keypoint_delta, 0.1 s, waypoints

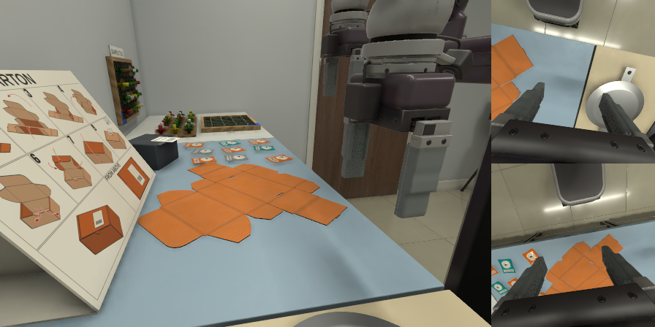R 208 48 589, 0 100 0, 17 0 -99, 94. L 154 127 281, 0 100 0, 17 0 -99, 94. Base. Camera 258, -1 34 94, 100 2 0

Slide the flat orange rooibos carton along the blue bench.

R500510500500500500500500500 L500510500500500500500500500 B501500500
